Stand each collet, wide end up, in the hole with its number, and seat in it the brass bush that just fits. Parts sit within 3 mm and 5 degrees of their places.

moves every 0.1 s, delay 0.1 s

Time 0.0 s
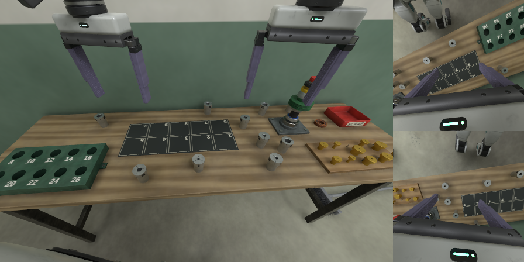C544 R550548329500600500402500521128e593493268 L451551336500600500402500520128e396496287

hold
R500497500 L500497500
R500490500e500491500 L500490500e500491500
R500482500e500482500 L500482500e500482500
R500478500e500478500 L500478500e500478500
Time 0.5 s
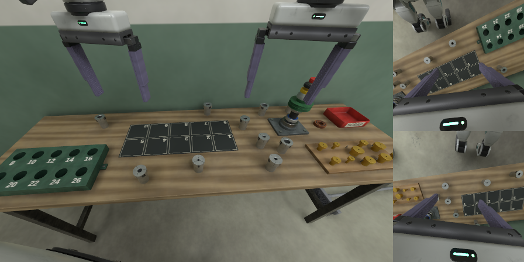C544 R550547329500600500402500521128e592493268 L451550336500600500402500520128e396495287

R500479500e500479500 L500479500e500479500
R500483500e501481500 L500483500e500480500
R500491500e501488500 L500491500e499488500
hold
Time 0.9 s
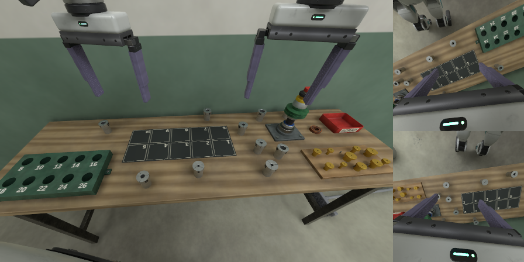C544 R550548329500600500402500521128e593493268 L451552336500600500402500520128e396496287

hold
hold
hold
R507500493 L500500491500500500460
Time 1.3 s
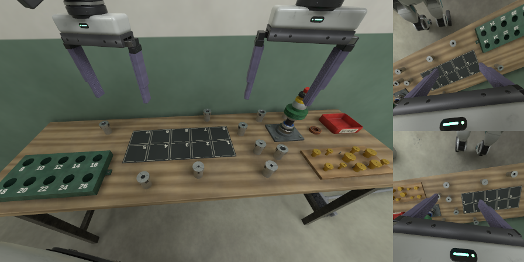C544 R550548328500600500402500520128e593493268 L451551336500600500402500520128e396496287

R516502486 L500504481500500500460
R527503479 L501513472500500500460
R535505473 L501523468
R539506469 L500534472499500500460e484512493
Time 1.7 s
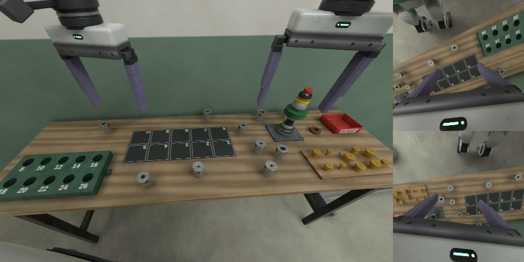C544 R563550318500600501402500520128e605495260 L452559324500600501402500520088e390499283

R539506468 L500542478499500500460e488513496
R539506468e531509465 L500546484e491515500
R539506469e529511465 L500547489e492521505
R538505470e526514466 L500547493e493524508
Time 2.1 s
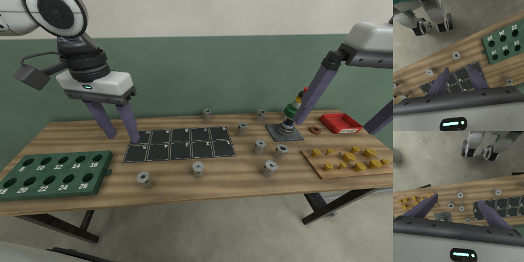C544 R578553306500600501402499521128e620499244 L452577318500600500402500520058e385506283

R535505472e522516469 L500547495
R526503479e515512477 L500545497e498521508
R517502486 L500541498e498521508
R508501494 L500532499e499516506
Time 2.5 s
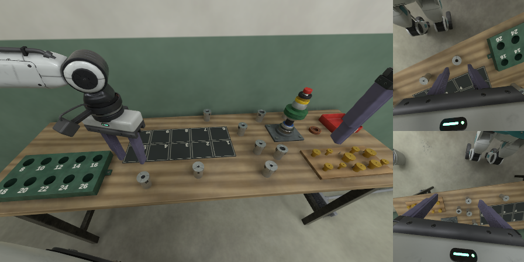C544 R590554296499600501402499521128e627505233 L452598316500600500402500520058e384515287

L500520500
L500509500
hold
L500500500
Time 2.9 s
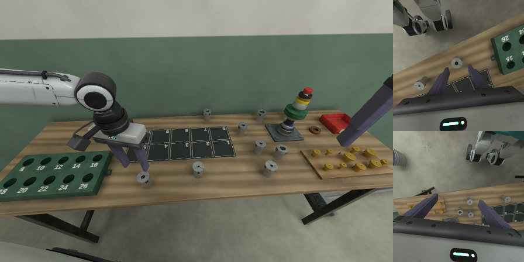C544 R591554296500600500402500521128e627505232 L452603316500600500402500520058e384518288

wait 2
Le499508501
Le496517501
R500500500 Le496520501
Le496518500
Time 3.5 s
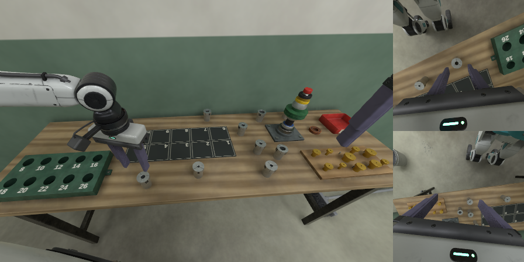C544 R591555296500600500402500521128e627505233 L452603316500600500402500520058e383524288

Le497517500
Le497518500
Le499518501
R500500500 Le498516500
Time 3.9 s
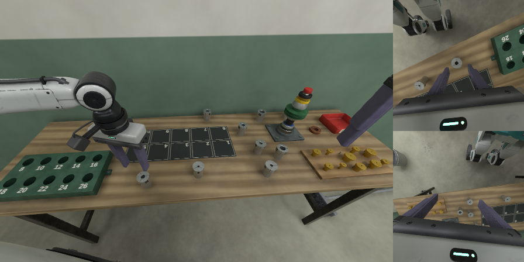C544 R591554296500600500402500521128e627505233 L452603316500600500402500520058e382531288

Le500514501
hold
hold
hold
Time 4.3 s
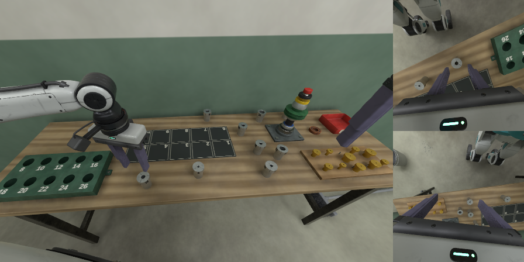C544 R591555296500600500402500521128e627506232 L452603316500600500402500520058e382535288

hold
L501508499
L503516498
L504524497
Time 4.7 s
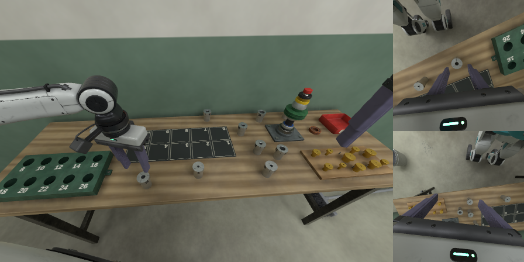C544 R591555296500600500402500521128e627506232 L453608315500600500402500520058e382536289

L504528498
L502527499
L500524500
L500520500
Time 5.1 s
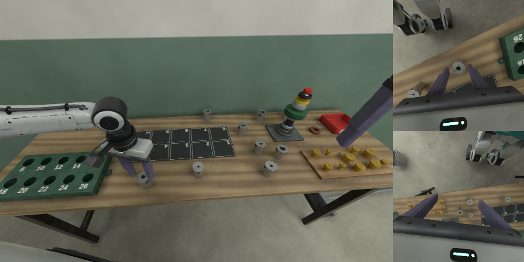C544 R591555296500600500402500521128e627506232 L453618315500600500402500520058e383541290

L500515500
L500508500
hold
hold
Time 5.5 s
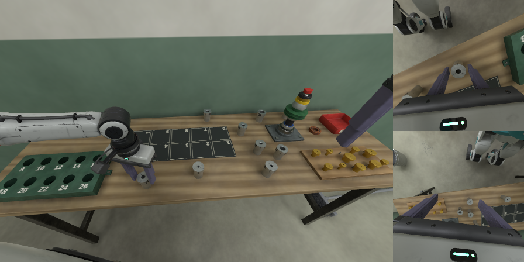C544 R591555296500600500402500521128e627506232 L453623315500600500402500520058e384542290

L500499500500500500460
L500500500500500500460
L500500500500500500460
hold
L500500500500500500460
L500500500500500500490
L500500500500500500490
L500500500500500500490
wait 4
L500489500
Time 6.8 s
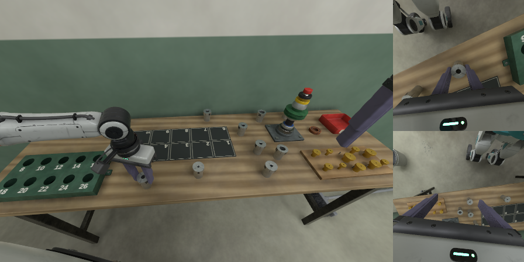C544 R591555296500600500402500521128e627506232 L453623315500600500402500520044e384542290

L500477500
L498462502
L494453502
L482458506
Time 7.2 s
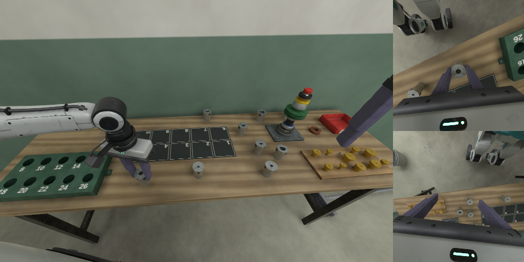C544 R591555296500600500402500521128e627506232 L453611315500600500402500520044e382538288

L468469511
L457483515
L452493517
L450498517
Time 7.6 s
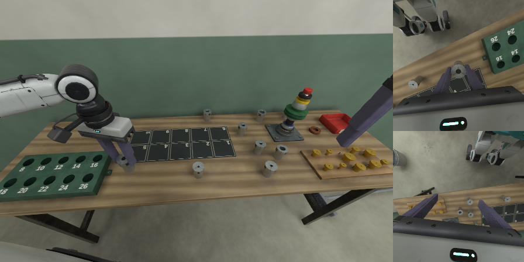C544 R591555296500600500402500521128e627506232 L437600320500600500402500520044e374536277

L450498517
L450498517
L450499517
L450499517
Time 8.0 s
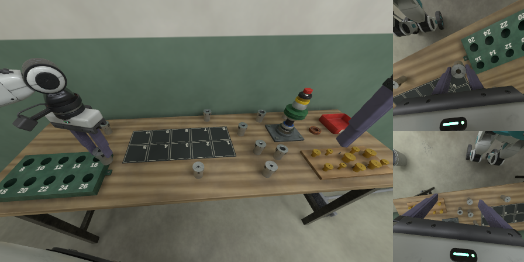C544 R591555296500600500402500521128e627506232 L412600329500600500402501520044e369536268

L450498517
L450498517
L451499517
L457499515
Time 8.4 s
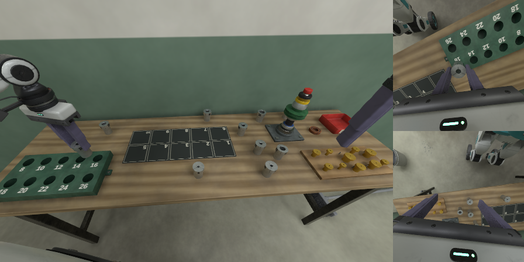C544 R591555296500600500402500521128e628506232 L392600335500600499402501520044e368536265

L466501513
L480505508
L492508503
L499505501
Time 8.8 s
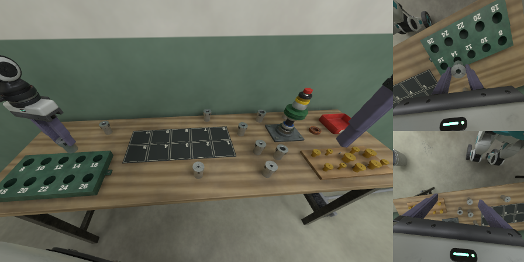C544 R591555296500600500402500521128e628506232 L379602340500600500402500520044e369537266

hold
L501498500
hold
hold
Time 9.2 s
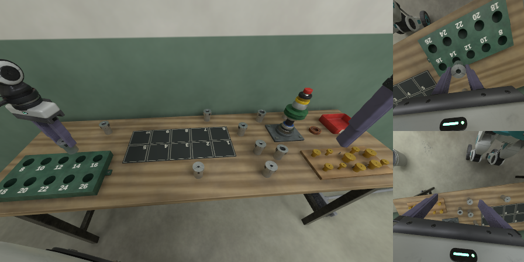C544 R591555296500600500402500521128e628506232 L379603340500600500402500520044e369537266

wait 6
L503506498
L505514495
L504517495
L503516497
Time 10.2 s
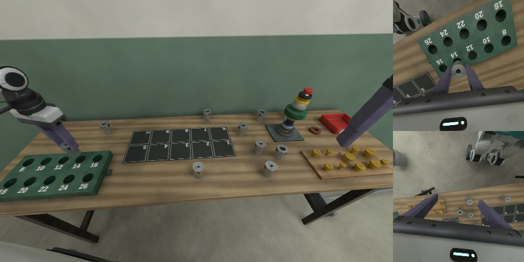C544 R591555296500600500402500521128e628506232 L381609339500600500402500520044e368537265

L502512499
L501509499
L500506500
L500506500
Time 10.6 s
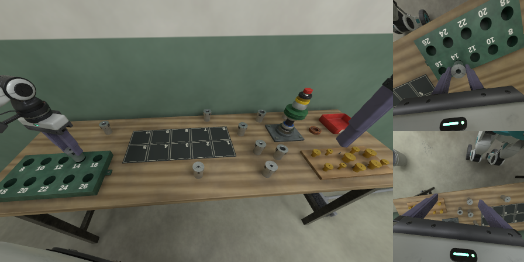C544 R591555296500600500402500521128e628506232 L381614338500600500402500520044e368538265

L500510500
L500514500
L500512500
L500509499
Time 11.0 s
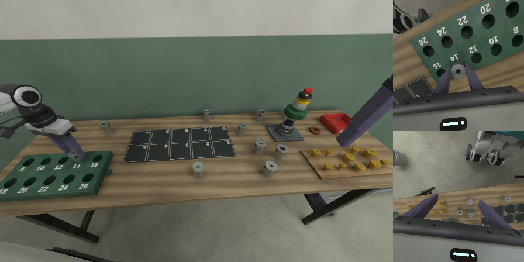C544 R591555296500600500402500521128e628506232 L381620338500600500402500520044e369539266

hold
L500500500
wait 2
L500501500500500500514
L500499500
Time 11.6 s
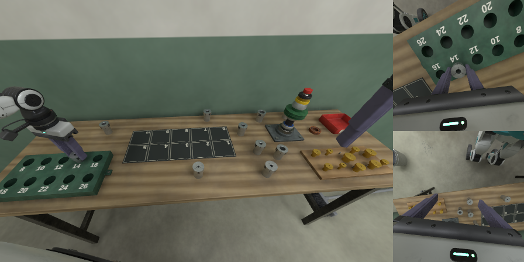C544 R591555296500600500402500521128e627506233 L381621338500600500402500520044e368539266

L500490500
L500478501
L502467502
L505463503500500499500
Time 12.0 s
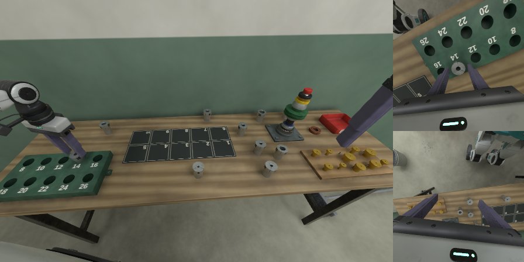C544 R591555296500600500402500521128e627506233 L381612339500600500402500520058e368538265

L509473506
L511486508
L508495507
hold
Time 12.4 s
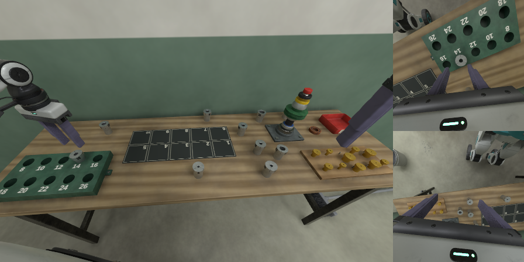C544 R591555296500600500402500521128e627506232 L385604342501600500402501520058e369538268

hold
hold
hold
B500500495
B501500487
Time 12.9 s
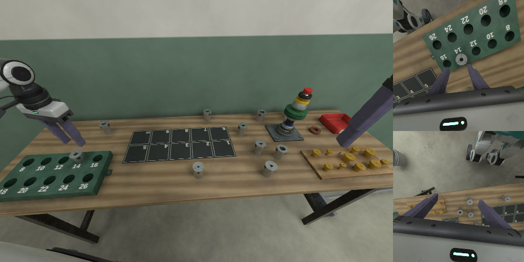C544 R591555296500600500402500521128e627506232 L385604342501600500402501520058e369538268

B502500478
R501500500 B503500469
L501500501 B504500460
R501500499 B505500452
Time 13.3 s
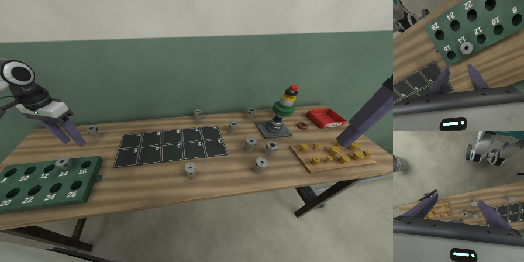C544 R591555296500600500402500521128e627506235 L385604342501600500402501520058e368538266

B505500445
B506499439
B506499434
L501500500 B506500429
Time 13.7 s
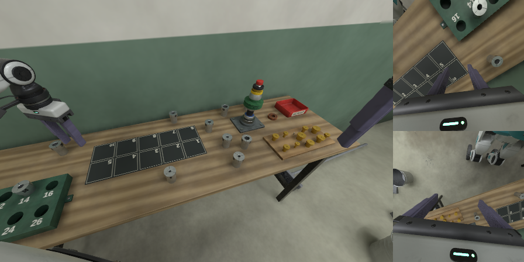C544 R591555295500600500402500521128e628506232 L385604342501600500402501520058e370538269

L501500500 B507500425
R500500499 B507499423
B507499422
B507500421
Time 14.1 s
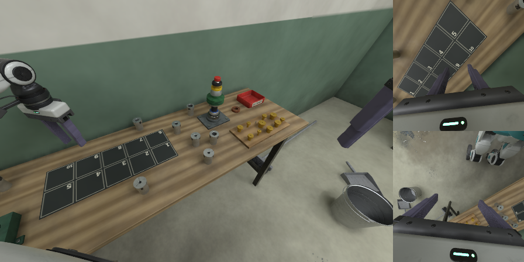C544 R591555295500600500402500521128e628506232 L385604342501600500402501520058e370538269

B507500422
B507499424
B507499427
B507500430
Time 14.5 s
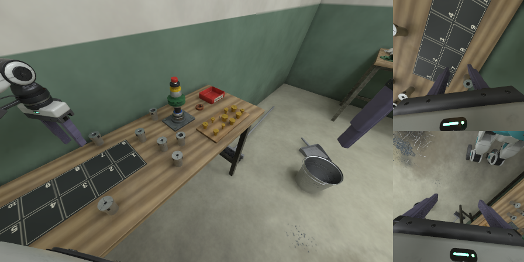C544 R591555295500600500402500521128e628506232 L385604342501600500402501520058e369538269

B506500435
B505500442
R500500500 B505500449
B504500455
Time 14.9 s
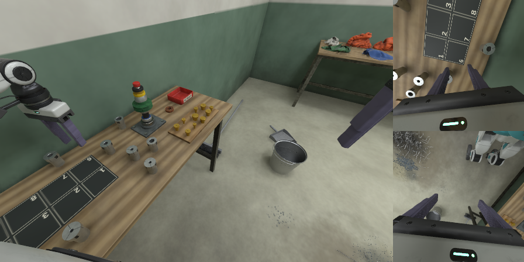C544 R591555295500600500402500521128e628506232 L385604342500600500402500520058e369538269

R499500501 L499500500 B503500463
B503500472
B502500481
L499500500 B501500490
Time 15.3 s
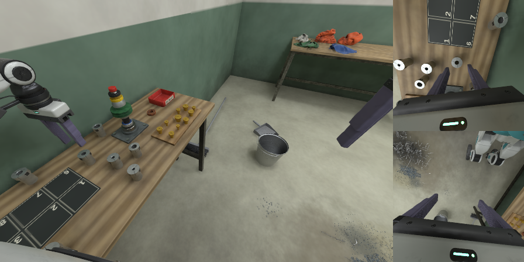C544 R591555296500600500402500521128e628506232 L385604342500600500402500520058e369538269

R499500500 L499500499
L499500499
hold
hold
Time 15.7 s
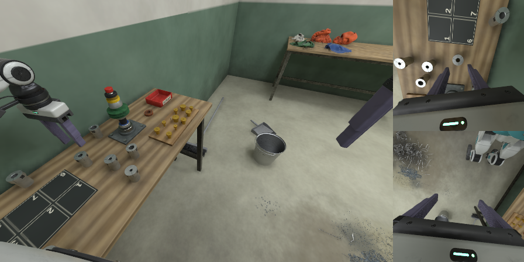C544 R591555296500600500402500521128e628506232 L385604342501600500402501520058e369538268

hold
L499507497
L499515494
L499522492
L498526492
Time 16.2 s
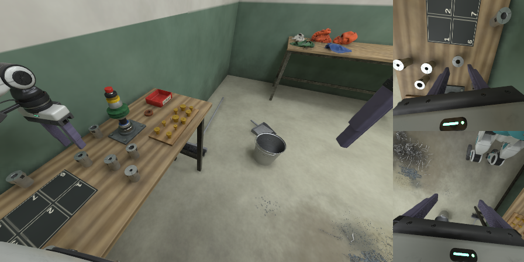C544 R591555296500600500402500521128e627506232 L385610340501600500402501520058e369538266

L498527494
L499524498
L500519500
L501515500
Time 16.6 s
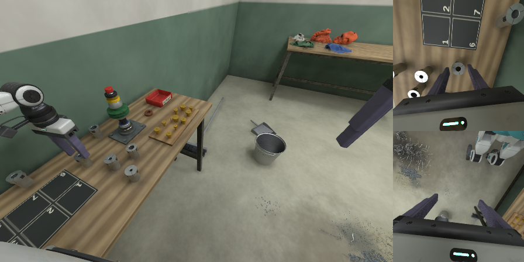C544 R591555296500600500402500521128e628506232 L384620338501600500402501520058e368539266

L500508500
L500502500
L500500500
L500500500500500500460
L500500500500500500460
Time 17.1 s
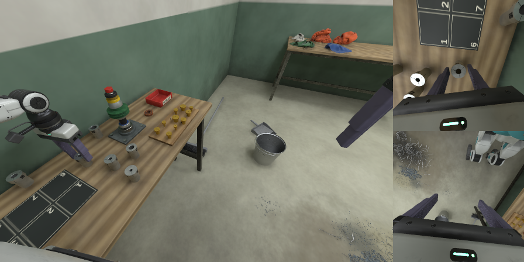C544 R591555296500600500402500521128e627506232 L384623338501600500402501520058e369540266

L500500500500500500460
L500500500500500500460
L500500500500500500490
L500500500500500500490
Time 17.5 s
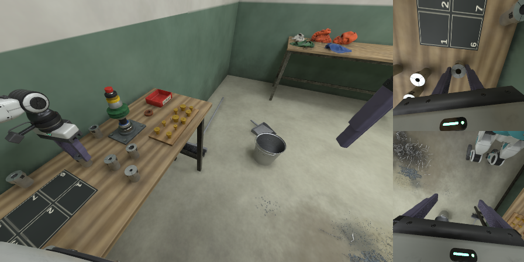C544 R591555296500600500402500521128e627506232 L384623338501600500402501520044e369540266

L500500500500500500490
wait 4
L500489500
L500476500
L499462498
L496454492
